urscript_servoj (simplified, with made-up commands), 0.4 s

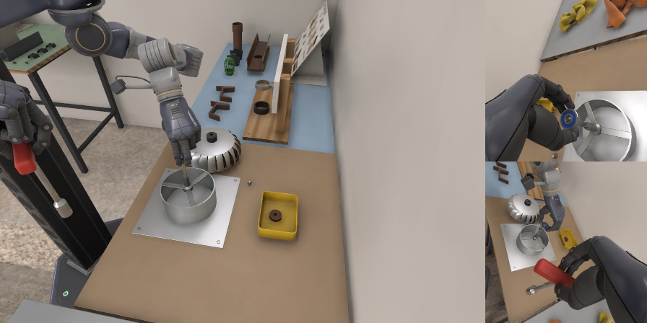R joints 58 92 -41 118 113 -94 9, 328 -136 386, 0 0 -100, 49 87 0, 16, tips 15 29 124, 24 60 125, 6 60 125, -10 43 56, -22 41 51. L joints 59 61 -79 127 56 -79 21, 397 116 188, 3 -1 -100, -79 61 -3, 26, tips 14 -22 124, 24 -63 126, 6 -65 125, -10 -43 56, -22 -41 51. Torso joints 551. Base. Camera 768 -279 665, -33 65 -69, 89 45 0
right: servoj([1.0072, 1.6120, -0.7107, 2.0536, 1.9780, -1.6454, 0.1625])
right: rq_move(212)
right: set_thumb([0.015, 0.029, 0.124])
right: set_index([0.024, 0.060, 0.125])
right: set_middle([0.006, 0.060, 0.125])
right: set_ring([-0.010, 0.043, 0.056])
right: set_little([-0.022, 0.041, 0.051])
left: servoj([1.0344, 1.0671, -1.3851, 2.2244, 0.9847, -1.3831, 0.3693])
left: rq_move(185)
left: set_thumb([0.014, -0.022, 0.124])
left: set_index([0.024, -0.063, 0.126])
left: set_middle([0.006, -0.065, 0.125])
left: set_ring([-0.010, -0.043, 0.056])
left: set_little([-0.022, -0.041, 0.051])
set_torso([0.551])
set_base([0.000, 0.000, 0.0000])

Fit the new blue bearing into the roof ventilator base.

right: servoj([1.0057, 1.6127, -0.7122, 2.0508, 1.9772, -1.6453, 0.1611])
right: rq_move(251)
right: set_thumb([0.017, 0.054, 0.116])
right: set_index([0.022, 0.048, 0.120])
right: set_middle([0.006, 0.049, 0.120])
right: set_little([-0.021, 0.041, 0.050])
left: servoj([1.0636, 1.0635, -1.3994, 2.1962, 1.0468, -1.3356, 0.2451])
left: rq_move(224)
left: set_thumb([0.017, -0.047, 0.117])
left: set_index([0.022, -0.051, 0.122])
left: set_middle([0.006, -0.054, 0.120])
left: set_ring([-0.011, -0.042, 0.056])
left: set_little([-0.021, -0.041, 0.052])
